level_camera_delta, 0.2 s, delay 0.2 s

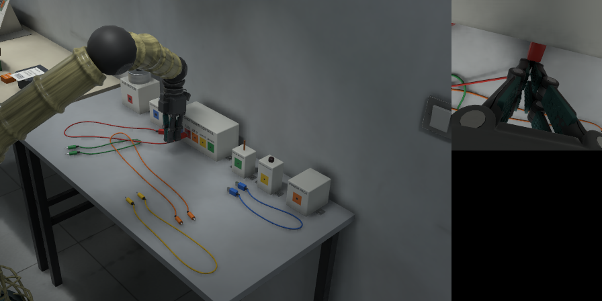R -160 949 1617, -4 99 -15, 64 -9 -76, 6. Base. Camera 1005, 1 53 85, 100 -2 0

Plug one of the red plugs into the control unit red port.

R503500501502494493501 B500500500
